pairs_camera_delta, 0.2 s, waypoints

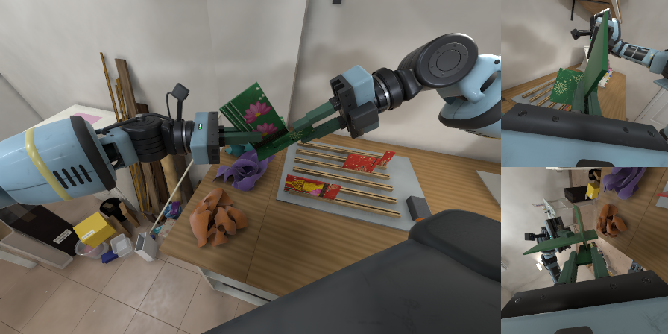R 102 -69 362, -84 40 37, 54 53 65, 25. L 10 -65 381, 99 -5 12, 12 72 -68, 3. Base. Camera 513, 0 -68 -73

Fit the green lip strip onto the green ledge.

R: position x=-7 y=+4 z=+2 grip=-25 | L: position x=+0 y=+0 z=+0 rotation rx=+0.0 ry=+0.0 rz=-0.1 grip=-3
